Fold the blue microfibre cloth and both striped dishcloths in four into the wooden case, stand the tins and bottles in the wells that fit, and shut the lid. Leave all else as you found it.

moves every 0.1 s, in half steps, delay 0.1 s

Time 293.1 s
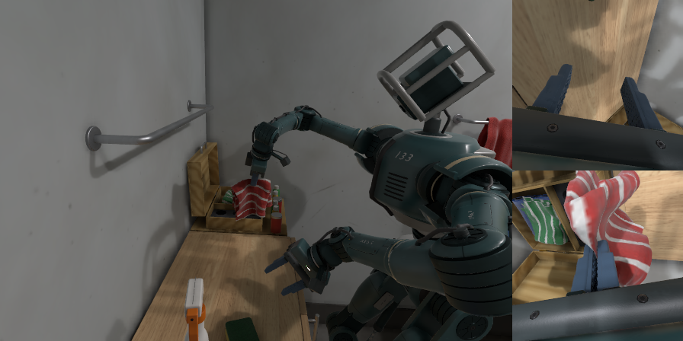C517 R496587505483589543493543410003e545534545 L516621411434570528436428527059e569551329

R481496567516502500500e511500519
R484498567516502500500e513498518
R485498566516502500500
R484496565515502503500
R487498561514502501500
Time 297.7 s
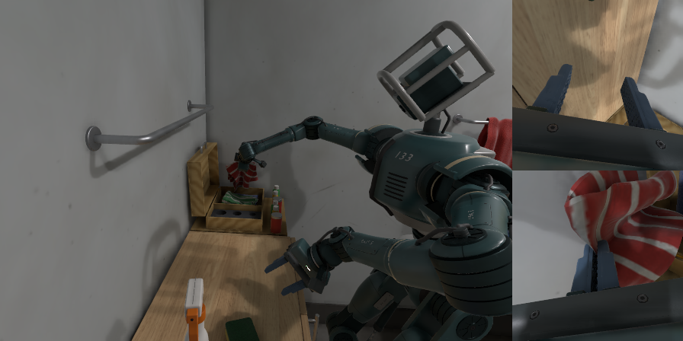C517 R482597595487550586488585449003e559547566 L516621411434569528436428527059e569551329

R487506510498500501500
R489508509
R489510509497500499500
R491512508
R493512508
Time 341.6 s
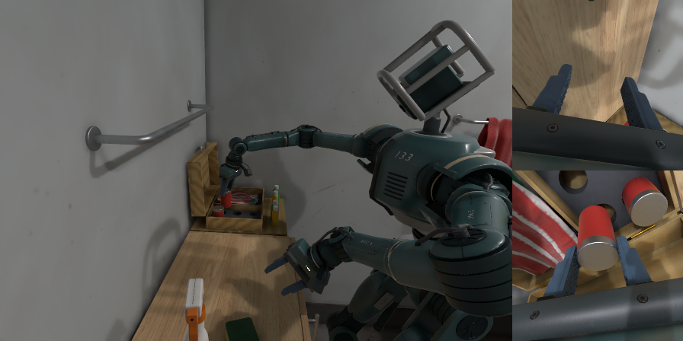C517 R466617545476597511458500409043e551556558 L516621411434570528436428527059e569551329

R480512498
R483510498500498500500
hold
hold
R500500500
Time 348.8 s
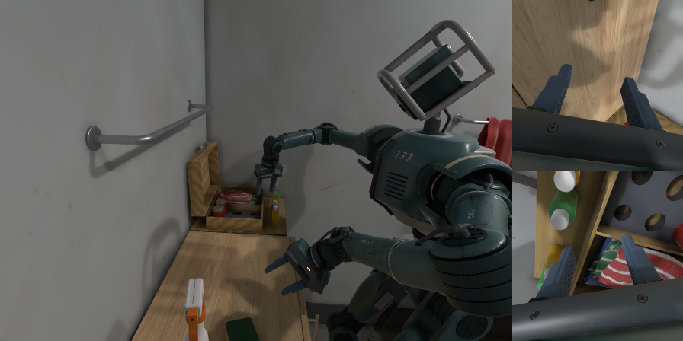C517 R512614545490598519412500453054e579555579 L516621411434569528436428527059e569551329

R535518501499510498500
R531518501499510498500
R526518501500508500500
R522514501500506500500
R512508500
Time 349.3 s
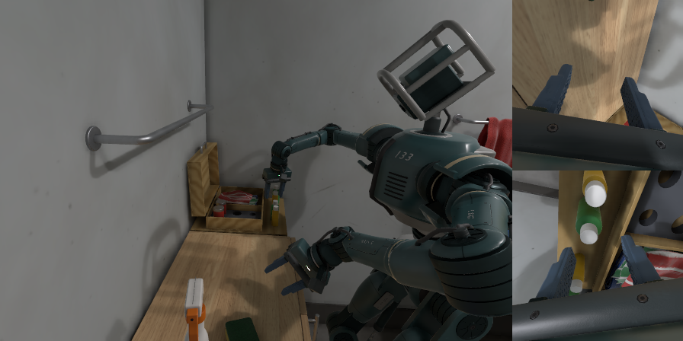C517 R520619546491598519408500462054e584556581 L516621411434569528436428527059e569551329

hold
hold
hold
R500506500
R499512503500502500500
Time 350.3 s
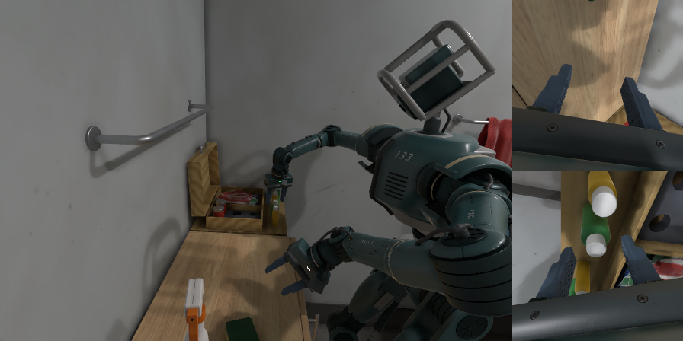C517 R521626546492598519407500463054e583557581 L516621411434569528436428527059e569551329

R500524500e495498499
R500524500
R497522499
R500520500
R500514500
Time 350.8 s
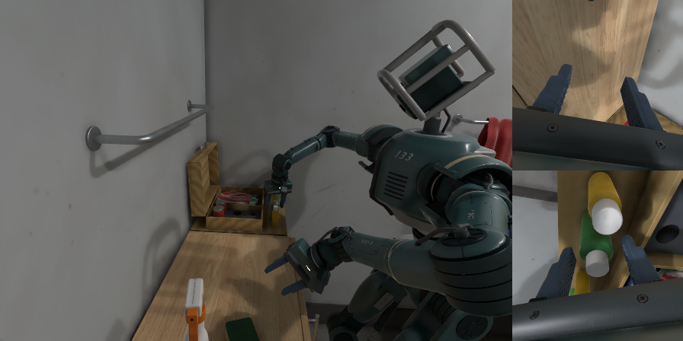C517 R521632546492598519407500463054e582558580 L516621411434569528436428527059e569551329

hold
R500502500
hold
hold
R500500500500500500497
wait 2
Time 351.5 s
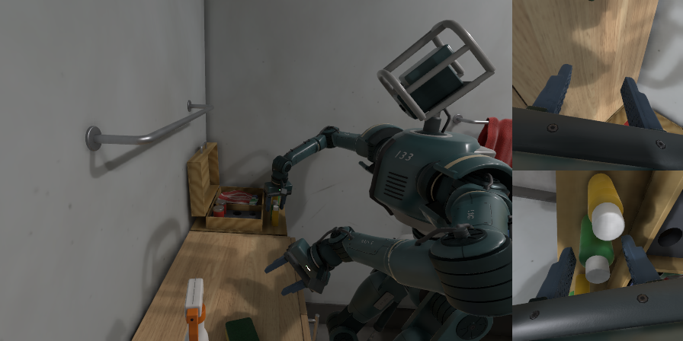C517 R521633546492598519407500463051e582558580 L516621411434569528436428527059e569551329

R502500499500500500497
hold
R500500500500500500497
hold
R500500500500500500497
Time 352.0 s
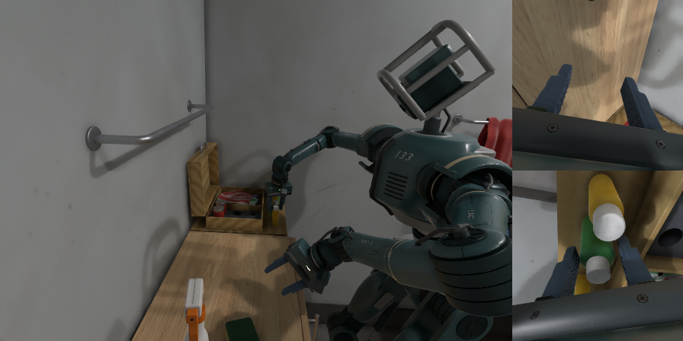C517 R521633546492598519407500463045e582558580 L516621411434569528436428527059e569551329

hold
R500500500500500500497
hold
R500500500500500500497
hold
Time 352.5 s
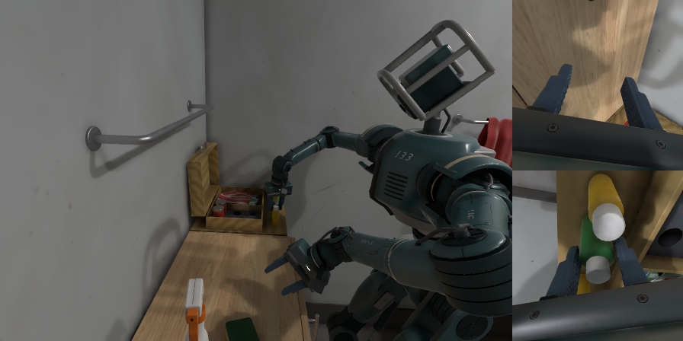C517 R521633546492598519407500463037e582558580 L516621411434569528436428527059e569551329

R500500500500500500497
hold
R500500500500500500497
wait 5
R500500500500500500497
hold
hold
hold
hold
R500490500
R500480500
R500474500
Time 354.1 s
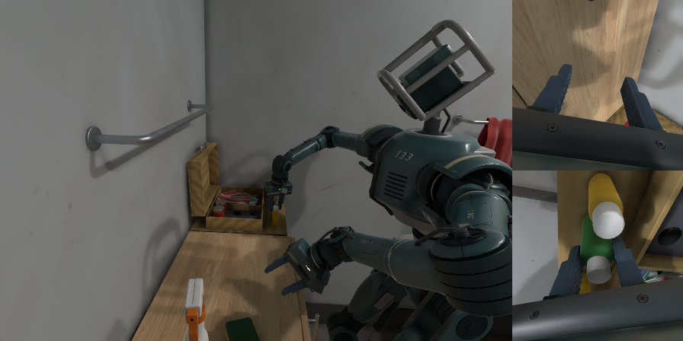C517 R521631546492598519407500463035e582558580 L516621411434570528436428527059e569551329

R500470500
R498466501
R498464501
R496460500
R490456499
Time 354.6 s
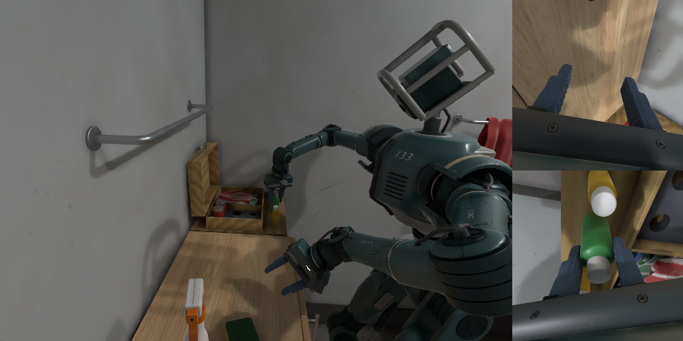C517 R520621546492598519407500463035e583556581 L516621411434569528436428527059e569551329

R481462499
R473468497
R466480494
R462490487
R457494481
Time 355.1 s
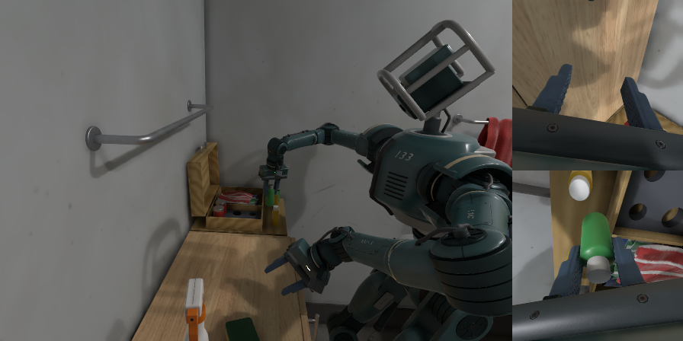C517 R513614545492598519407500463035e577555578 L516621411434569528436428527059e569551329

R451496475e449492476
R449498472
R450498473
R453500474
R454502476
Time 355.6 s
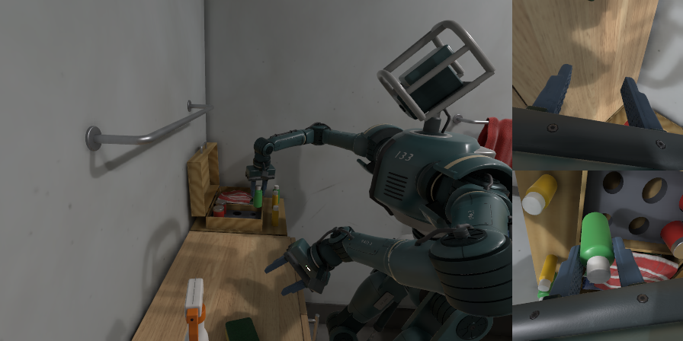C517 R499614538492598519407500463035e564554571 L516621411434570528436428527059e569551329

R455504475
R458506476
R460508479
R462510483
R466510485
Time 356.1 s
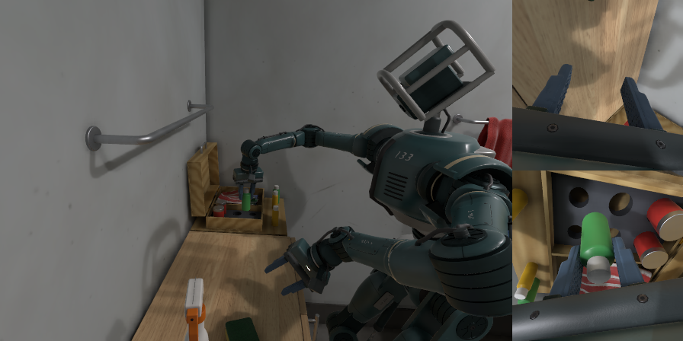C517 R488616532492598519407500463035e554556562 L516621411434569528436428527059e569551329

R471512487
R476514491
R478516494
R481518495
R485516495
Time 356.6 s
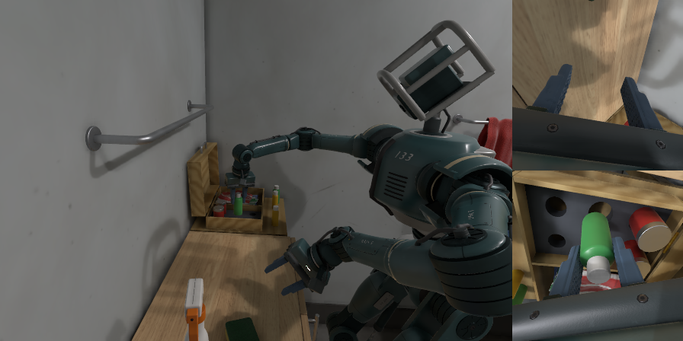C517 R481620529492598519407500463035e550558557 L516621411434570528436428527059e569551329

R492510498
hold
hold
hold
R500502500
R498506501
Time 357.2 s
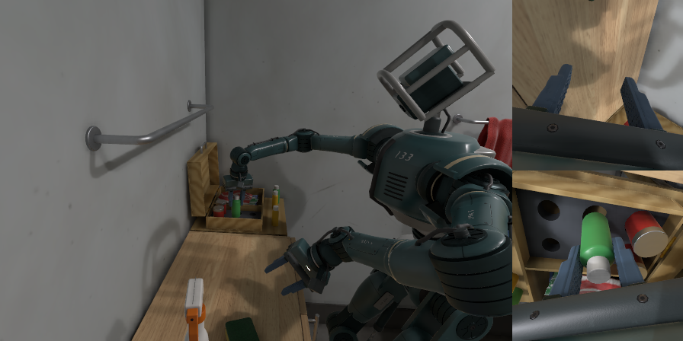C517 R480622529492598519407500463035e549559556 L516621411434569528436428527059e569551329

R498508501
R500510500
R500510500
R500508500e499498498
R500506500e496492498
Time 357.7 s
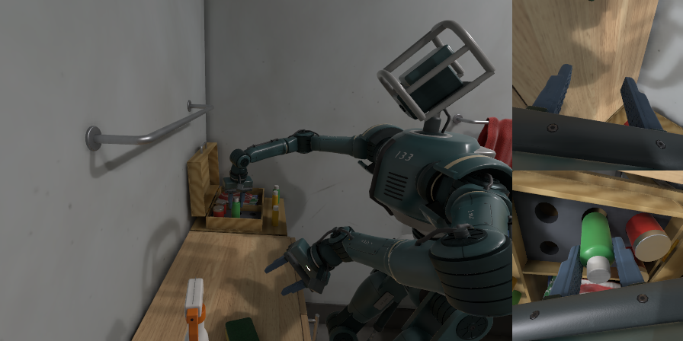C517 R480624529492598519407500463035e549559556 L516621411434569528436428527059e569551329

R500506500e496496498
R499506498e499504498
R499504498
R502506499
R500508500
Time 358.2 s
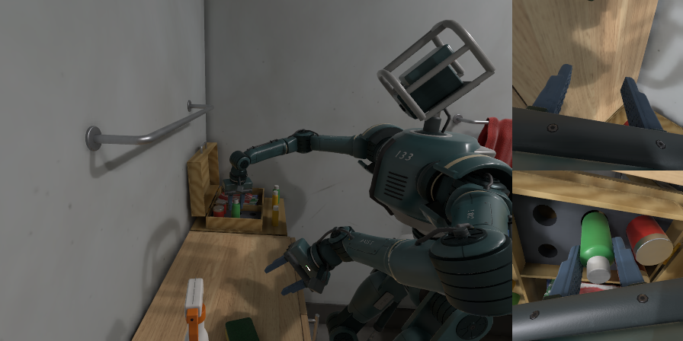C517 R480626529492598519407500463035e548559555 L516621411434569528436428527059e569551329

R500506500
R500506500
R500506500
R500506500
R500506500
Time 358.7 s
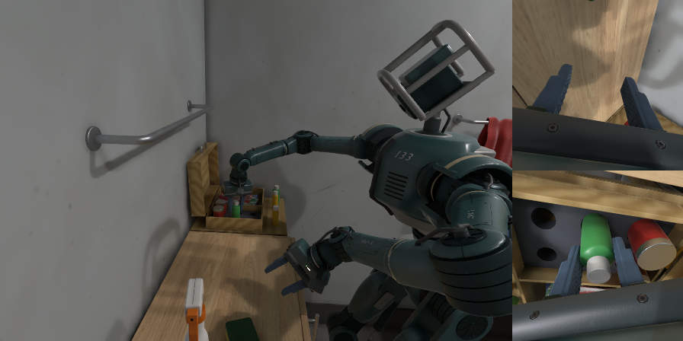C517 R480628529492598519407500463035e548560555 L516621411434570528436428527059e569551329

R500506500
R500506500
R500506500
R500506500
R500506500
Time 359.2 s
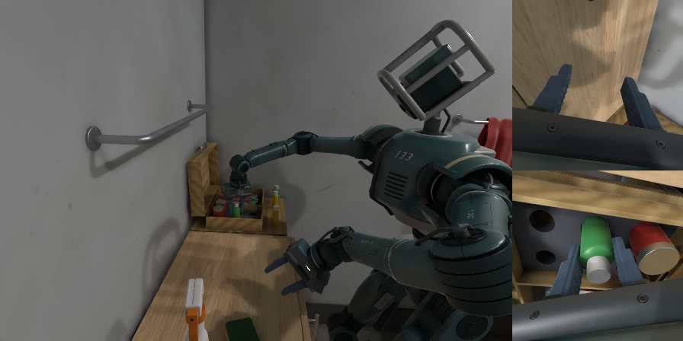C517 R480630529492598519407500463035e548561555 L516621411434569528436428527059e569551329

R500506500
R500506500
R500506500
R500506500
R500506500
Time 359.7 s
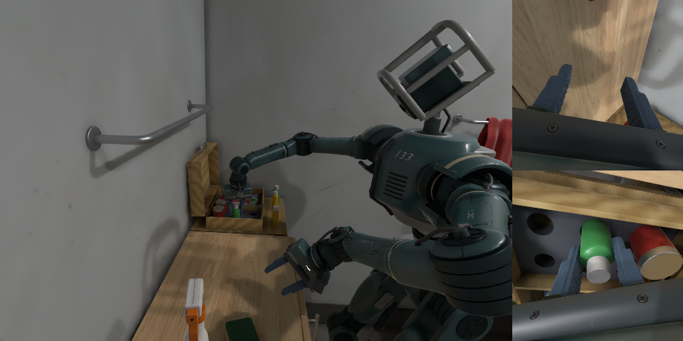C517 R480631529492598519407500463035e548562555 L516621411434569528436428527059e569551329

R500500500
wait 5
R500500500500500500509
hold
hold
hold
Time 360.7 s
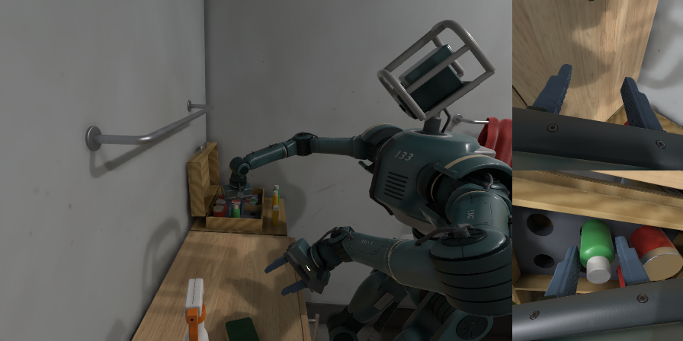C517 R480631529492598519407500463044e548562555 L516621411434569528436428527059e569551329

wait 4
R501488502
R501474502
R500466500
R499468498
R500468500
